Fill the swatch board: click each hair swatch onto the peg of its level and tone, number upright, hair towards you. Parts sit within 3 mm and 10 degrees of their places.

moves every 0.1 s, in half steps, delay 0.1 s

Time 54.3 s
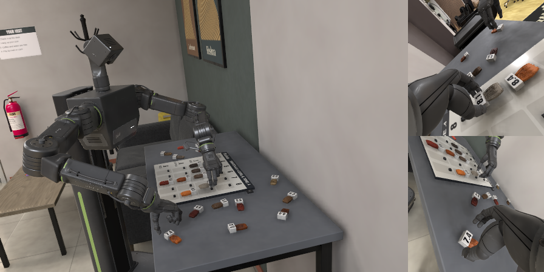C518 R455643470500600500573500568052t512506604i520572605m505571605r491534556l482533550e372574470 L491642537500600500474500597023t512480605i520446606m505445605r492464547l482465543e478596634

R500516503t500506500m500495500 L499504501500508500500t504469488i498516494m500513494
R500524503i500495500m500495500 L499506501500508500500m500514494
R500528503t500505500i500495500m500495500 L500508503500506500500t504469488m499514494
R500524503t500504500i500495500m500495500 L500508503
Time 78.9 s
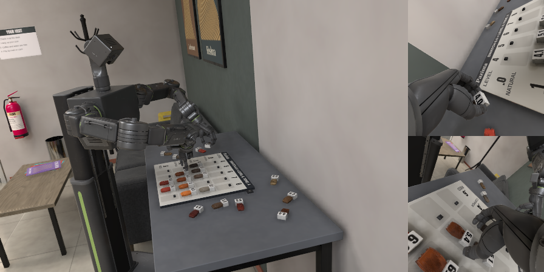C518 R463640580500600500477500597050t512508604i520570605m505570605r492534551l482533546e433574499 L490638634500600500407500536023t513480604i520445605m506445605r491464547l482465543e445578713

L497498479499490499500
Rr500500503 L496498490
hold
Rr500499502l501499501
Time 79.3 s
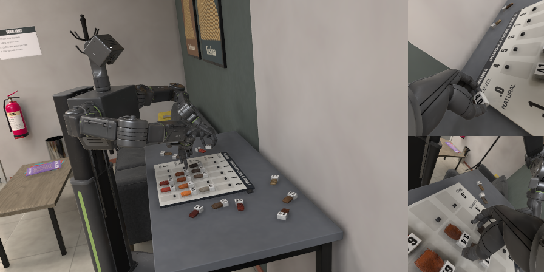C518 R463638580500600500477500597052t512507604i520571605m505571605r492535554l482534549e433573499 L491638629501600500404501528023t513480604i520445605m506445605r491464547l482465543e450582709

hold
hold
hold
hold
L497500500
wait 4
B500497505
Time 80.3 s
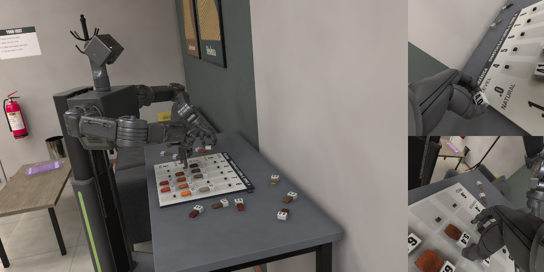C518 R463638580500600500477500597052t512507604i520571605m505571605r492534556l482533550e433573499 L491638629500600500404501527023t513480604i520445605m506445605r491464547l482465543e450582709

B500491513
B500483523
B501477531
B501471540
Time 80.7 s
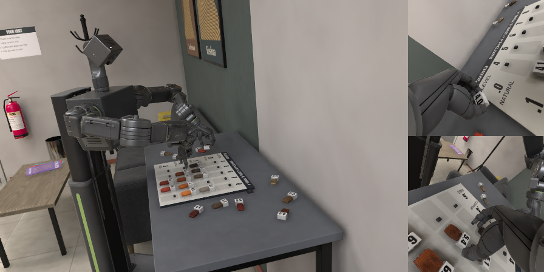C518 R463638580500600500472500596052t512507604i520571605m505571605r492534556l482533550e435573497 L488638630500600499403500523023t513480604i520445605m506445605r491464547l482465543e445582708

B502465548
B502460556
B503456562
B503451567
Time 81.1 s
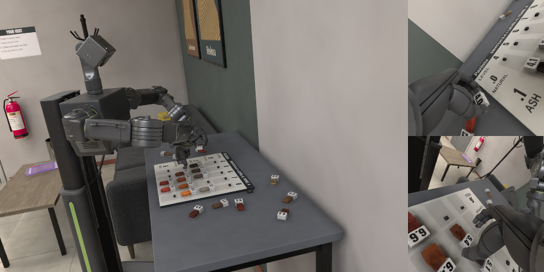C518 R461638579500600500458500591052t512507604i520571605m505571605r492534556l482533550e446573493 L478638632501600500400501507023t513480604i520445605m506445605r491464547l482465543e426582703

L499498499501500501500 B503448572
B504445576
B505444579
R499500499 B505442581
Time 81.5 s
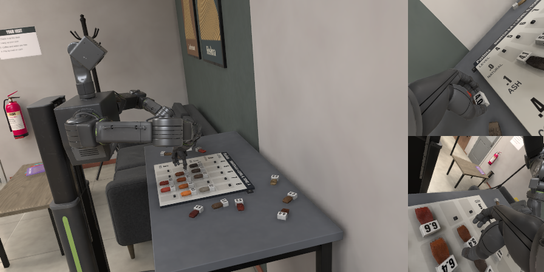C518 R459638576500600500438500579052t512507604i520571605m505571605r492534556l482533550e463573489 L464638632500600500401500485023t513480604i520445605m506445605r491464547l482465543e398582690

Lt501477493i499510497 B504442581
B504443580
B504444578
B504446576
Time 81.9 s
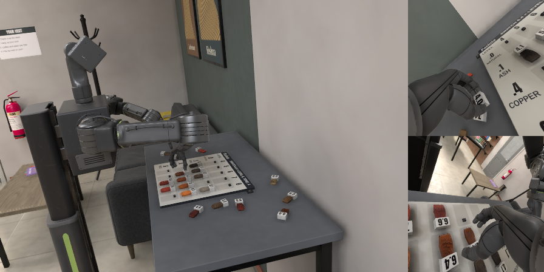C518 R458638573500600500421500561052t512507604i520571605m505571605r492534556l482533550e483573490 L449638628500600500408500461023t513480604i520445605m506445605r491464547l482465543e371582668

B504448572
B503452567
B503456561
B502461554
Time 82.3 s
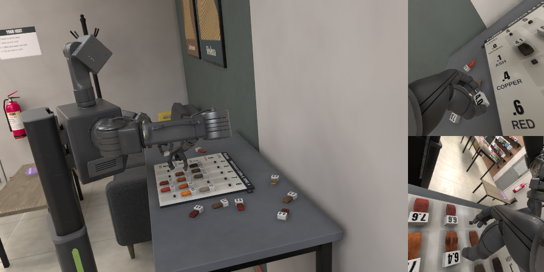C518 R457638570500600500410500543052t512507604i520571605m505571605r492534556l482533550e500573495 L437638622500600500418500443023t513480604i520445605m506445605r491464547l482465543e351582644

B502466547
B501472539
B501478531
B500485522
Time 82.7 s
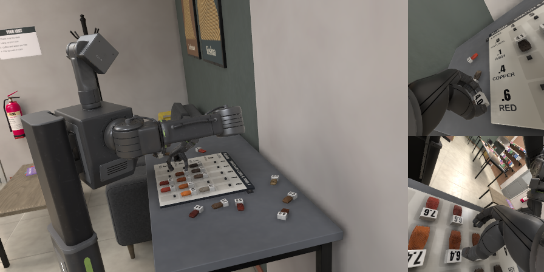C518 R458638568500600500405500530052t512507604i520571605m505571605r492534556l482533550e510573500 L430638617500600500427500432023t513480604i520445605m506445605r491464547l482465543e342582626

B500491512
hold
hold
hold
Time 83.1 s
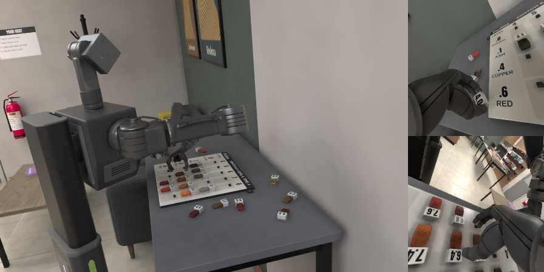C518 R457638568500600500404500527052t512507604i520571605m505571605r492534556l482533550e514573501 L429638616500600500429500430023t513480604i520445605m506445605r491464547l482465543e339582620

hold
hold
R511498482500506500500 L516498494500494500500
R521498470500514500500 L533498492500486500500
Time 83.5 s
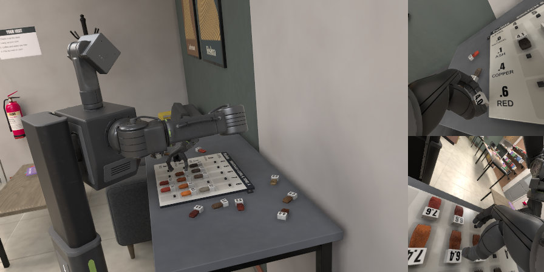C518 R457638568500600500404500528052t512507604i520571605m505571605r492534556l482533550e513573501 L429638616500600500429500430023t513480604i520445605m506445605r491464547l482465543e339582620

R532498455500520500500 L553498487500480500500
R541500447500524500500 L565500482500476500500e598514530
R545500437500528500500 L575500478500472500500t502477493e628460540
R554500426500534500500 L586498479500466500500e665406539
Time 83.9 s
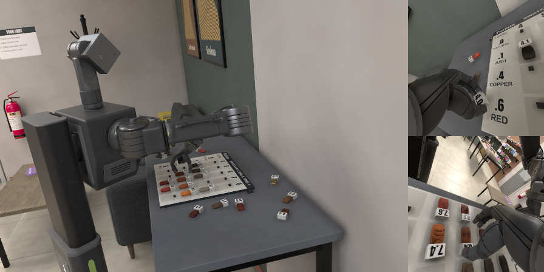C518 R463638561500600500408500539052t512507604i520571605m505571605r492534556l482533550e516572493 L437639614500600499437499422023t513480604i520445605m506445605r491464547l482465543e350586623

R563498415500540500500e513490428 L594496482501460501500e690376524
R571498403500546500500e507484359 L607494484504454502500e707376495
R582498391501552501500e493492335 L621494482504448502500e715390463
R588498379501556501500 L636494477504444502500e711412435
